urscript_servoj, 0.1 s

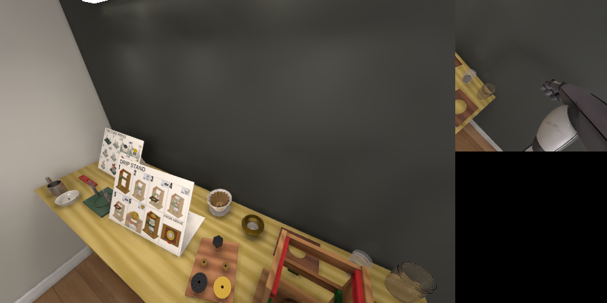R joints 151 1 -98 72 -112 104 103, 322 -447 583, 0 0 -100, 100 0 0, 81, tips 13 -31 89, 18 110 90, 3 111 91, -11 111 87. Torso joints 803. Base. Head 29 32. Camera 132 42 719, 75 41 -52, 48 -88 0
servoj([2.6424, 0.0126, -1.7072, 1.2595, -1.9473, 1.8134, 1.7941])
rq_move(0)
set_thumb([0.013, -0.031, 0.089])
set_index([0.018, 0.110, 0.090])
set_middle([0.003, 0.111, 0.091])
set_ring([-0.011, 0.111, 0.087])
set_torso([0.803])
set_base([0.000, 0.000, 0.0000])
set_head([0.4992, 0.5502])

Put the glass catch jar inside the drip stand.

servoj([2.6457, 0.0152, -1.7090, 1.2595, -1.9488, 1.8149, 1.7912])
set_base([0.027, 0.015, -0.0072])
